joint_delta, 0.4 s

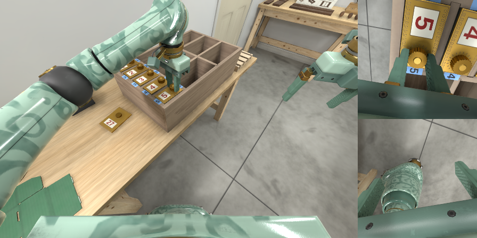R joints 100 74 -71 114 -132 134 4, 427 -373 237, 0 1 -100, -21 -98 -1, 110. L joints 89 7 -65 75 127 -141 -108, 549 20 185, -1 0 -100, 71 70 -1, 27. Torso joints 263. Base. Head 0 54. Camera 171 -1 501, 58 0 -81, 0 -100 0

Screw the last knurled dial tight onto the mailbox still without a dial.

R502500500501500502500500 L475489542501512441037474 B500500500
